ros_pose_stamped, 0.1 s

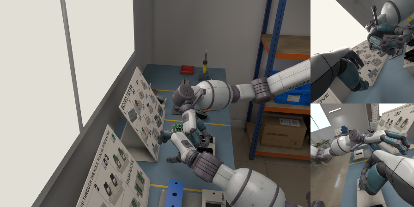R 666 46 879, -68 25 -69, 34 94 0, 0, tips 24 47 133, 28 66 136, 8 55 84. L 829 119 889, 59 -40 -70, -41 61 -68, 57, tips 21 -19 153, 30 -97 155, 5 -97 154. Base. Camera 709 1096 1660, 15 -86 -49, -99 -17 0
right_pose: {position: {x: 0.6664, y: 0.0457, z: 0.8791}, orientation: {x: -0.156, y: -0.906, z: -0.069, w: 0.388}}
right_gripper: {position: 0.0000}
right_thumb: {thumb_x: 0.0242, thumb_y: 0.0469, thumb_z: 0.1335}
right_index: {index_x: 0.0276, index_y: 0.0660, index_z: 0.1360}
right_middle: {middle_x: 0.0084, middle_y: 0.0547, middle_z: 0.0842}
left_pose: {position: {x: 0.8294, y: 0.1193, z: 0.8889}, orientation: {x: -0.315, y: 0.867, z: -0.312, w: 0.227}}
left_gripper: {position: 0.0571}
left_thumb: {thumb_x: 0.0212, thumb_y: -0.0193, thumb_z: 0.1531}
left_index: {index_x: 0.0300, index_y: -0.0970, index_z: 0.1547}
left_middle: {middle_x: 0.0055, middle_y: -0.0966, middle_z: 0.1543}
base: {forward: 0.0000, left: 0.0000, turn_left: 0.000}

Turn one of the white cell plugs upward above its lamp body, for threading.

right_pose: {position: {x: 0.6671, y: 0.0448, z: 0.8780}, orientation: {x: -0.150, y: -0.868, z: -0.080, w: 0.466}}
right_thumb: {thumb_x: 0.0248, thumb_y: 0.0492, thumb_z: 0.1323}
right_index: {index_x: 0.0285, index_y: 0.0640, index_z: 0.1344}
right_middle: {middle_x: 0.0083, middle_y: 0.0540, middle_z: 0.0847}
left_pose: {position: {x: 0.8293, y: 0.1195, z: 0.8889}, orientation: {x: -0.315, y: 0.867, z: -0.312, w: 0.227}}
left_thumb: {thumb_x: 0.0212, thumb_y: -0.0194, thumb_z: 0.1531}
left_index: {index_x: 0.0300, index_y: -0.0969, index_z: 0.1547}
left_middle: {middle_x: 0.0055, middle_y: -0.0969, middle_z: 0.1549}
base: {forward: 0.0000, left: -0.0001, turn_left: 0.000}
